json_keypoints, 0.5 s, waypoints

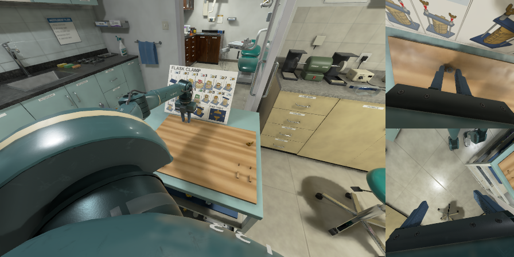R 384 -244 325, 0 0 -100, 0 100 0, 110. L 469 593 26, 0 0 -100, 51 -86 0, 26. Base. Head 50 40. Camera 83 65 515, 49 59 -65, 77 -64 0
{"right": {"points": [383.9, -243.8, 445.5, 383.8, -308.7, 325.5, 383.8, -178.7, 325.5]}, "left": {"points": [468.4, 593.3, 146.2, 480.6, 573.1, 26.3, 457.2, 612.9, 26.1]}, "base": [0.0, 0.0, 0.000], "head": [0.880, 0.706]}

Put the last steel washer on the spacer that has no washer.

{"right": {"points": [383.8, -243.9, 445.6, 383.7, -308.8, 325.5, 383.7, -178.8, 325.6]}, "left": {"points": [468.2, 593.6, 139.6, 480.5, 573.6, 19.7, 457.2, 613.3, 19.5]}, "base": [0.3, -0.4, -0.001]}
